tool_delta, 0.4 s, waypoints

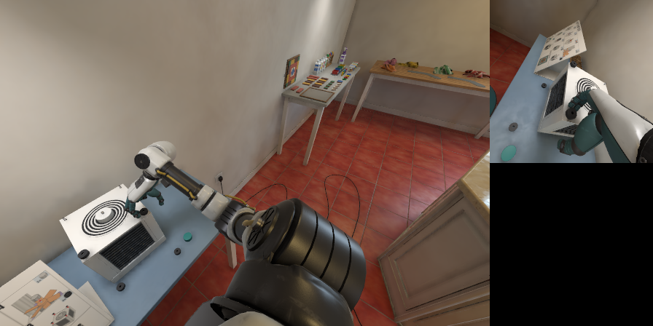R -341 571 390, 0 100 0, -84 0 -54, 65, tips 15 7 124, 24 87 126, 7 87 125, -10 40 66, -21 39 60. Base. Head -64 42. Camera 795, 0 67 74, 100 0 0

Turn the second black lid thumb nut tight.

R498508500500500480487t500507500i500493500m500492500r500500500l500500500 B500500500 E501500
